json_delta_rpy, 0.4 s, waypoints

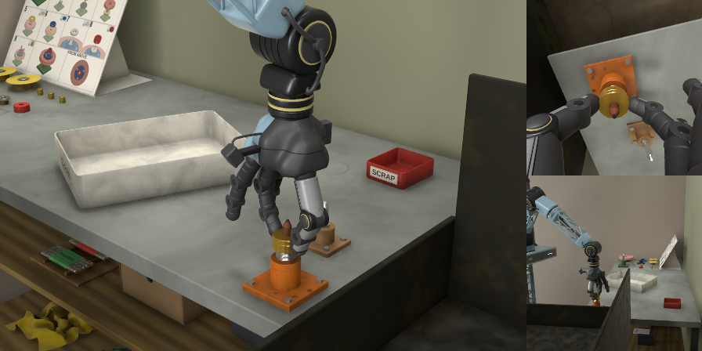R 778 -151 95, 0 4 -100, -6 100 4, 34, tips 0 -30 176, 30 95 176, 0 27 178, -30 95 176. Camera 278 -994 603, 44 80 -40, 87 -49 -1

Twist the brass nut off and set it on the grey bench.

{"arm": {"position": {"x": 1.1, "y": -0.9, "z": 1.4}, "rotation": {"roll": -0.1, "pitch": -0.2, "yaw": 46.0}, "grip": 0.12, "thumb": {"thumb_x": 0.0, "thumb_y": 19.0, "thumb_z": -6.2}, "index": {"index_x": 0.0, "index_y": -0.4, "index_z": 0.2}, "middle": {"middle_x": 0.0, "middle_y": -27.7, "middle_z": -11.2}, "ring": {"ring_x": 0.0, "ring_y": -0.4, "ring_z": 0.2}}}
